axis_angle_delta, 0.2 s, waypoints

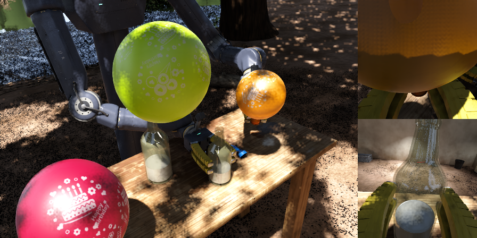R 639 -19 77, 98 -16 -9, -16 -99 0, 68. L 635 149 159, 57 -60 -56, -71 -71 3, 29. Camera 1089 -509 616, -69 52 -49, 64 77 -8

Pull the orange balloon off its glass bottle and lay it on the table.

right position: 0.0 0.0 0.0; rotation: 1.00 0.08 -0.04 0.3; gripper: 5.9
left position: -1.7 4.4 -3.4; rotation: 0.26 0.14 0.95 5.5; gripper: 0.0
